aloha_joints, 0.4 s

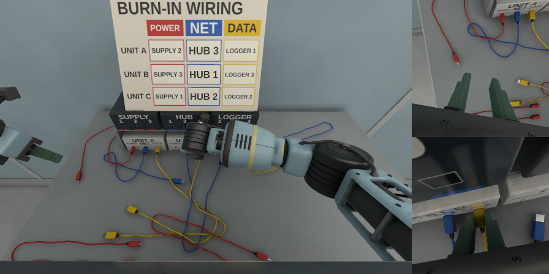R joints 87 8 -87 83 37 -81 78, 562 22 33, 50 -1 -87, 0 -100 1, 16. L joints 132 86 -105 127 87 -76 21, 413 383 203, 29 -10 -95, -34 -94 -1, 30. Torso joints 453. Base. Head 0 48. Camera 164 0 546, 67 0 -74, 0 -100 0
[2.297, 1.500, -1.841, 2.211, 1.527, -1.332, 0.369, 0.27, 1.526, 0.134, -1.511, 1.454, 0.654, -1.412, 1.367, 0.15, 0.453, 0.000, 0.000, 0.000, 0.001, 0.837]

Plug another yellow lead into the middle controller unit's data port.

[2.296, 1.500, -1.842, 2.212, 1.526, -1.332, 0.369, 0.27, 1.525, 0.138, -1.509, 1.456, 0.646, -1.401, 1.369, 0.29, 0.453, 0.000, 0.000, 0.000, 0.000, 0.837]
